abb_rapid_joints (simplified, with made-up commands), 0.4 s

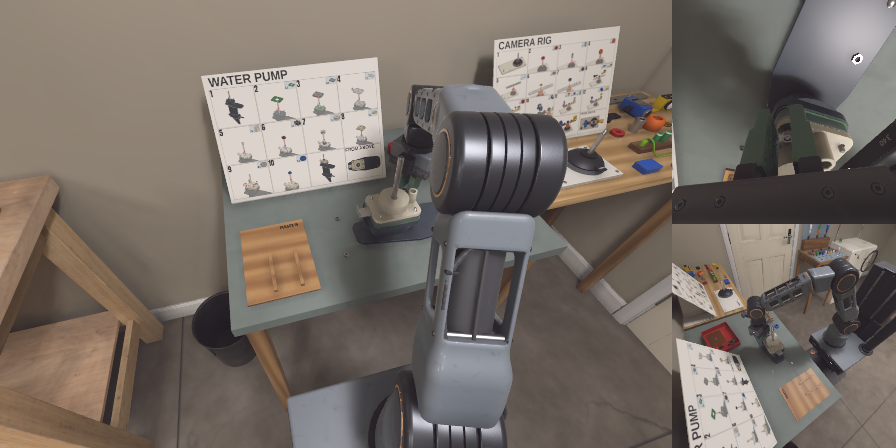R joints 19 25 90 1 66 -142, 515 -152 98, -2 3 -100, -84 -54 0, 15. Torso joints 424. Base. Head -14 49. Camera 16 147 590, 64 -16 -75, -25 -97 0
MoveAbsJ [18.9,25.0,90.3,1.1,66.4,-142.0], v10, fine, tool0;
g_MoveTo 15.1;
Set_torso [424.3];
Set_base [0.0,0.0,0.0];
Set_head [-14.3,48.6];

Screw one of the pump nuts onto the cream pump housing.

MoveAbsJ [18.2,25.5,89.7,1.3,66.2,-170.1], v20, fine, tool0;
g_MoveTo 0.1;
